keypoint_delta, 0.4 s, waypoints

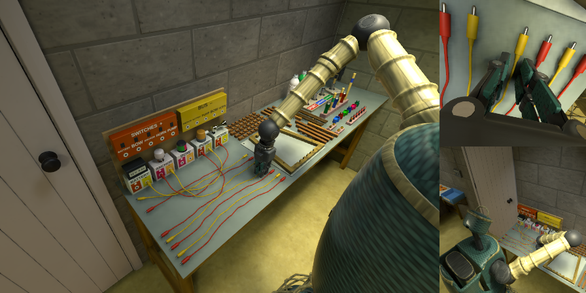R 201 744 743, -1 100 -1, 66 0 -75, 20. Camera 762, 0 63 78, 100 -1 0

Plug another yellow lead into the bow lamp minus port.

R501501501511499483484499513
